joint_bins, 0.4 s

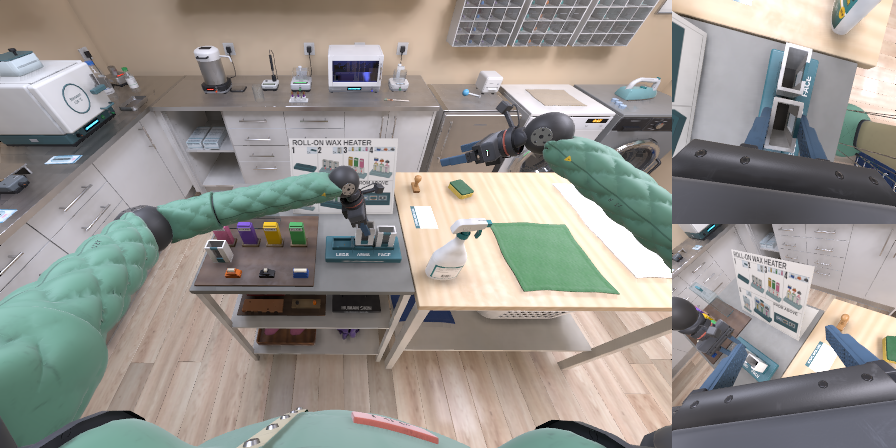R joints 36 63 -30 114 -97 54 -9, 783 -335 1262, 54 59 -60, 71 -71 -6, 110. L joints 61 27 -79 102 -109 71 -19, 707 -93 1030, 0 -38 -93, -100 -1 0, 36. Torso joints 913. Base. Camera 144 -4 1671, 67 1 -74, 2 -100 0

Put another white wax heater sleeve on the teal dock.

128 128 128 128 128 128 128 255 126 128 127 126 128 127 126 55 128 128 128 128
